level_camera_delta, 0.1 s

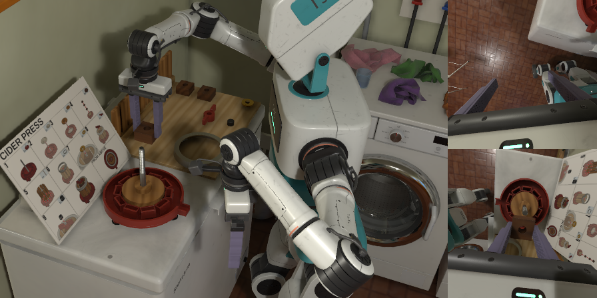R -160 979 1320, 1 100 1, -93 0 36, 51. L 64 985 935, 0 100 0, -5 0 100, 128. Base. Camera 1243, 3 62 79, 100 -5 0

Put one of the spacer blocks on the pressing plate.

R488505476500500501490 L500500500500500500500 B500500500
